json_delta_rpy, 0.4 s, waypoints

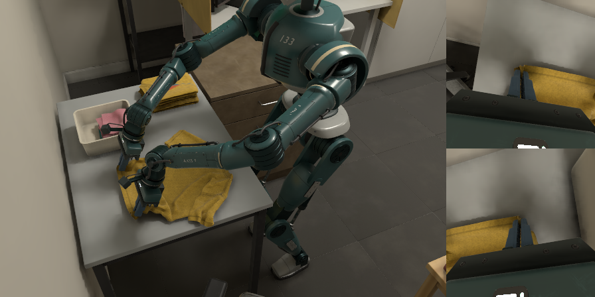R 650 -32 36, 41 0 -91, 0 -100 0, 4. L 645 175 37, 42 -1 -91, -1 -100 1, 5. Base. Camera 694 967 988, -28 -68 -68, -92 38 0

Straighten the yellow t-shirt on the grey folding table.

{"right": {"position": {"x": 32.8, "y": -1.8, "z": -1.3}, "rotation": {"roll": -0.1, "pitch": -9.7, "yaw": -0.1}, "grip": 0.02}, "left": {"position": {"x": 33.4, "y": 0.5, "z": -0.7}, "rotation": {"roll": 0.0, "pitch": -9.5, "yaw": 0.0}, "grip": 0.03}, "base": {"forward": 0.1, "left": 0.0, "turn_left": 0.0}}
